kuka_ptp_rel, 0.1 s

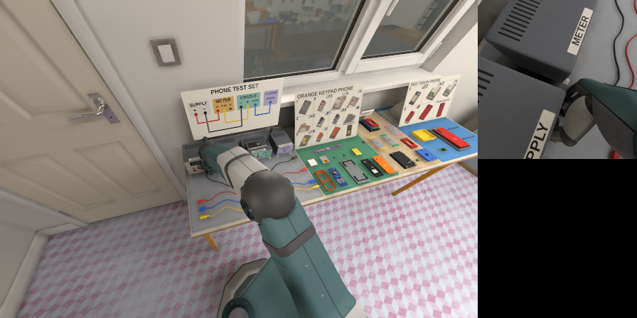R joints -78 51 74 41 126, 181 673 23, -37 62 -69, 56 -45 -69, 12, tips 16 28 106, 18 66 107, 6 44 69. Torso joints 473. Base. Head 46 52. Camera -8 227 696, 43 44 -79, 72 -70 0

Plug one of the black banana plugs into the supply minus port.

PTP_REL {A1 -0.08, A2 -0.77, A3 1.69, A4 -1.51, A5 -0.67}
GRIP(10.2)
SET_middle({middle_x 0.0, middle_y 0.0, middle_z 1.3})
